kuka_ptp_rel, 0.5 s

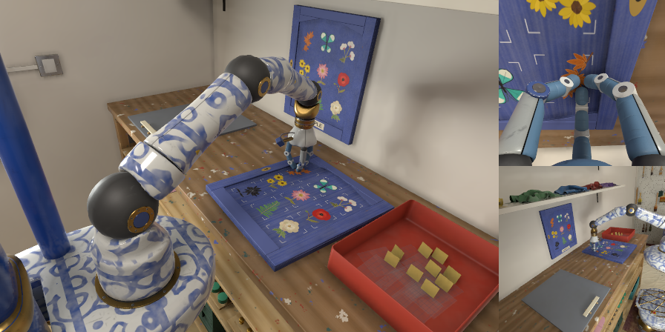R joints -12 57 8 59 -7 63 -38, 648 165 31, 1 1 -100, 55 84 1, 8, tips 0 -12 147, 10 6 147, -11 6 147. Torso joints 494. Base. Camera -29 -462 593, 51 68 -53, 81 -59 3

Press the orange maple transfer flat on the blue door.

PTP_REL {A1 1.40, A2 1.50, A3 0.05, A4 -3.05, A5 -0.07, A6 1.57, A7 -1.67}
GRIP(8.9)
SET_middle({middle_x 0.9, middle_y -0.8, middle_z -0.6})
